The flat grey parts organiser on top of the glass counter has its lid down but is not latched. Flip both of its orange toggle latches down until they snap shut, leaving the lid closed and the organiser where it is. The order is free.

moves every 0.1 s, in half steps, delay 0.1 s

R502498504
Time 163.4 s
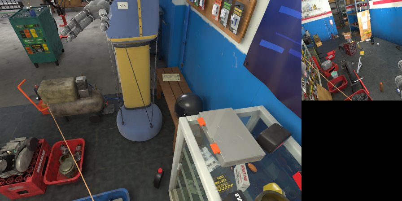C543 R434560414479529407408526529152t500408677i515590678m485590678e407437491

R513500500501498498500e496498502
R527504495504496498500e504490514
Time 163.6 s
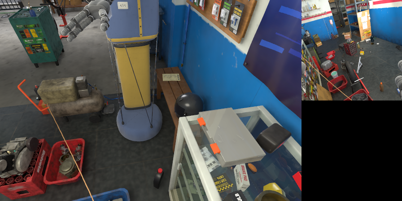C543 R435561413481530407408527528152t500408677i515590678m485590678e407437492

R546510490508490496500e487494507
R564516484512486491500e443514475
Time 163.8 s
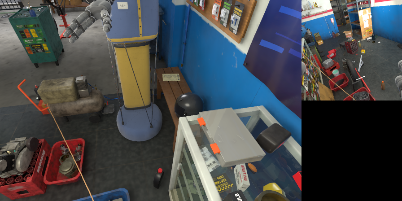C543 R441562412485534407407527525152t500408677i515590678m485590678e408436493

R575522475514484488500e410536447
R586528468518482486500e409546438
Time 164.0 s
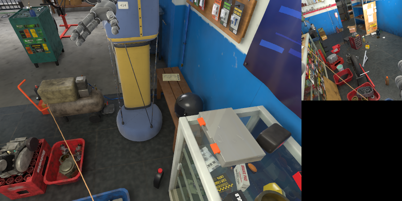C543 R447565410489538408407529523152t500408677i515590678m485590678e401439489

R598532466518480486500e423548439
R610534467518478486500e439552439
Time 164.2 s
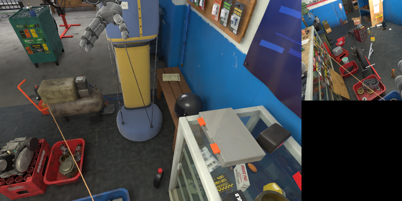C543 R457569405497545411407533519152t500408677i515590678m485590678e395444483

R616538466518476486500e444560435
R617538468518476486500e449566432
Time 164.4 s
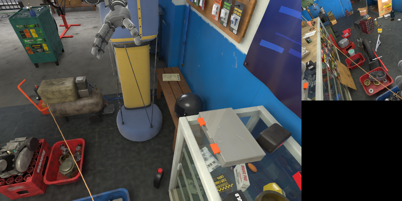C543 R473575400508552415408536513152t500408677i515590678m485590678e392449477

R613540467520476485500e454570433
R608542466520476485500e461572433
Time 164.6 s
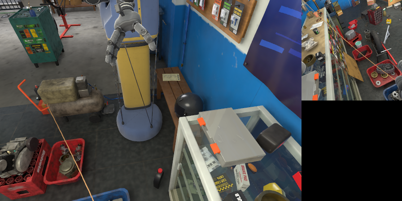C543 R483579397515556419408539510152t500408677i515590678m485590678e390455470

R604542468520478485500e467576436
R603542469520478485500e473580438
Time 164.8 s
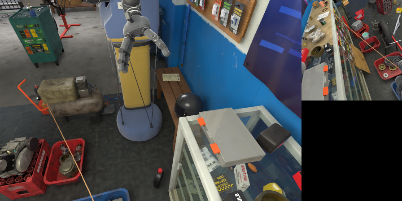C543 R494584393523561424410543507152t500408677i515590678m485590678e389462464

R602542471520476485500e479580440
R599542471518476484500e485580442
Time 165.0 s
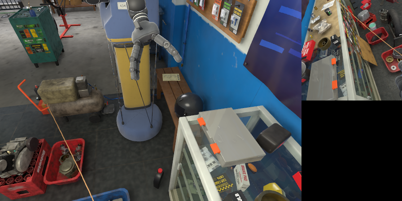C543 R505589389532565431412547503152t500408677i515590678m485590678e389469458

R597544474518478484500e491582444
R594546475520478485500e496584446
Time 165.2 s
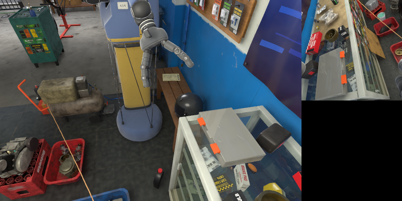C543 R516594386540567438414551500152t500408677i515590678m485590678e389477453

R588544475520478485500e502584448
R587544477518478484500e506586451
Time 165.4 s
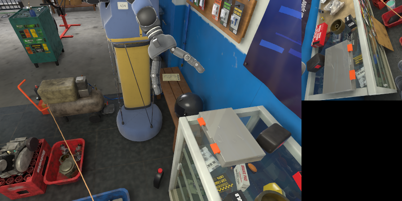C543 R526599383548570447417556498152t500408677i515590678m485590678e391485448

R583546479517478485500e513586454
R580546479517478485500e518588458
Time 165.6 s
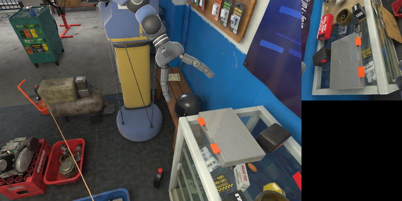C543 R535605381555570455420560495152t500408677i515590678m485590678e393493443

R576544481517480485500e523586462
R571544484517482485500e527584465
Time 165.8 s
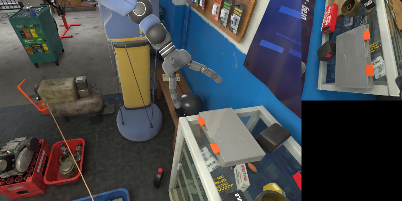C543 R544610378562570464423564494152t500408677i515590678m485590678e397501439

R564540487514484488500
R556538491511486489500
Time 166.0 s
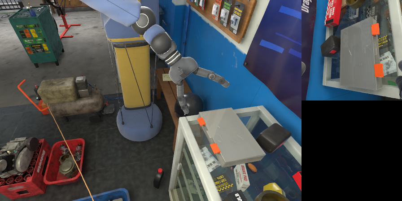C543 R551614377566569472426567493152t500408677i515590678m485590678e400508437

R549532493509488492500
R539526493508492493500
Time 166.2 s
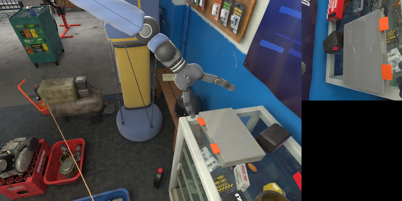C543 R556618376570568478429570492152t500408677i515590678m485590678e403514435

R531520496504496495500
R523516500
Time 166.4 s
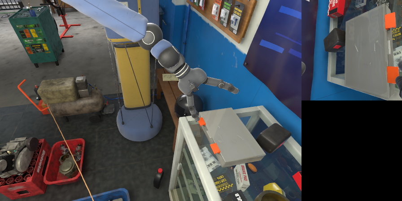C543 R560621375571568480430571492152t500408677i515590678m485590678e406518433

R516506502
hold
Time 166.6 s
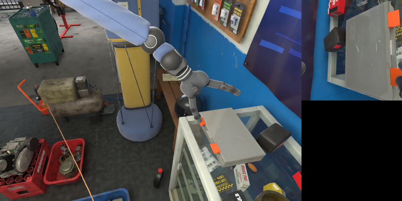C543 R561622375571567480430571492152t500408677i515590678m485590678e407519433

hold
hold
hold
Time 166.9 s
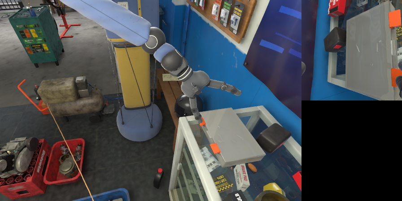C543 R561622375571567480431572492152t500408677i515590678m485590678e407519433

R503498502
hold
R503496505
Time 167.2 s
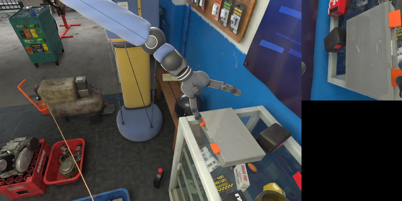C543 R562622375571567480431572492152t500408677i515590678m485590678e407519433

hold
hold
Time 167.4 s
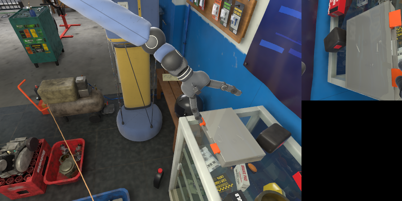C543 R562622375571567480431572492152t500408677i515590678m485590678e407519433

R500502503
R496516505500498500500
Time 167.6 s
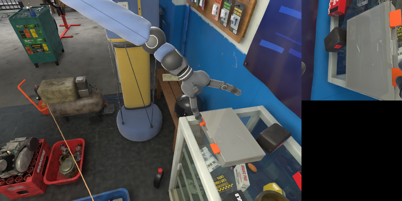C543 R562622375571567480431572492152t500408677i515590678m485590678e407519433

R494530508
R501534506
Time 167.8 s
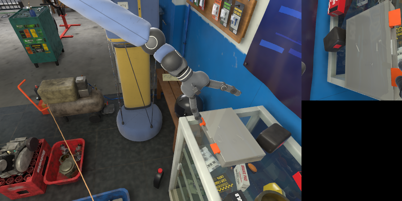C543 R561625375572567481431572492152t500408677i515590678m485590678e407522433

R509532505
R509528505
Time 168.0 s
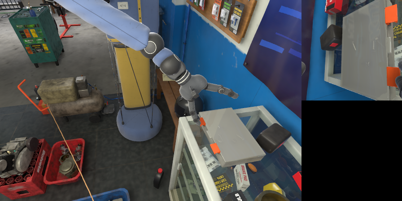C543 R561628376572567481431572492152t500408677i515590678m485590678e408524432

R506526505
R506520505
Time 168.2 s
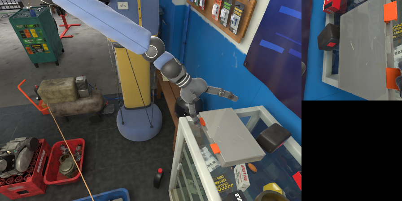C543 R562633376571567481431571492152t500408677i515590678m485591678e409526432

R506516505
R509510505
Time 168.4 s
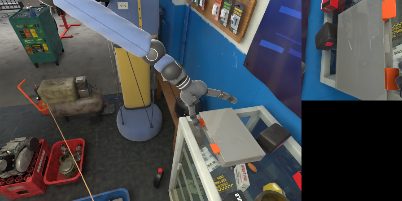C543 R562634376571567481431571492152t500408677i515590678m485591678e409528431

R509506505
hold
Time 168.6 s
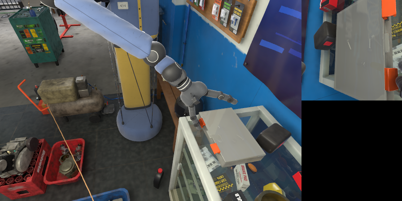C543 R563635376572567481431571492152t500408677i515590678m485591678e410528431

R503498502
hold
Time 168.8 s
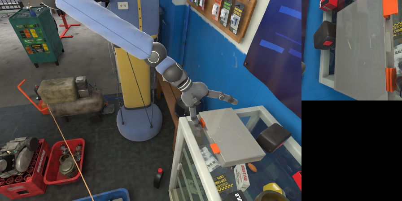C543 R564636376572567481431572492152t500408677i515590678m485591678e410528431

hold
R490488487e500498500
R481478470
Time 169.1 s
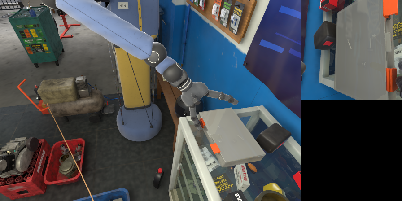C543 R563635376572567481431572492152t500408677i515590678m485591678e410528431

R481466450
R488462434501500498500
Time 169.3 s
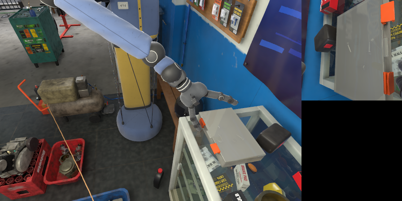C543 R561633371572567481431572492152t500408677i515590678m485591678e409526432

R499462423500500497500
R508468419
